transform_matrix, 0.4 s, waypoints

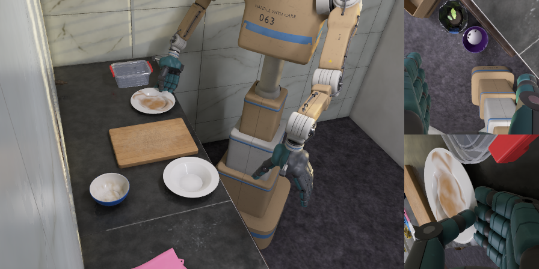R 122 -540 853, 70 4 -71, -71 -3 -70, 0, tips 0 -6 176, 43 15 182, 14 15 182, -14 15 182, -43 15 182. L 653 241 1019, 0 0 -100, 0 -100 0, 156, tips 0 97 180, 43 -93 183, 14 -93 183, -14 -93 183, -43 -93 183. Camera 1666 303 2018, -72 -27 -64, -42 91 8
right matrix: 0.048 -0.711 0.702 0.122 -0.999 -0.033 0.035 -0.540 -0.002 -0.703 -0.711 0.853; gripper: 0.000; thumb: 0.000 -0.006 0.176; index: 0.043 0.015 0.182; middle: 0.014 0.015 0.182; ring: -0.014 0.015 0.182; little: -0.043 0.015 0.182
left matrix: 1.000 0.001 -0.002 0.653 0.001 -1.000 0.002 0.241 -0.002 -0.002 -1.000 1.019; gripper: 0.156; thumb: 0.000 0.097 0.180; index: 0.043 -0.093 0.183; middle: 0.014 -0.093 0.183; ring: -0.014 -0.093 0.183; little: -0.043 -0.093 0.183

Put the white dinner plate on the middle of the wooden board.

right matrix: 0.048 -0.671 0.740 0.122 -0.999 -0.028 0.039 -0.540 -0.006 -0.741 -0.671 0.856; thumb: 0.000 0.005 0.171; index: 0.043 0.009 0.180; middle: 0.014 0.008 0.180; ring: -0.014 0.008 0.180; little: -0.043 0.009 0.180
left matrix: 1.000 0.001 -0.001 0.653 0.001 -1.000 0.001 0.241 -0.001 -0.001 -1.000 1.019
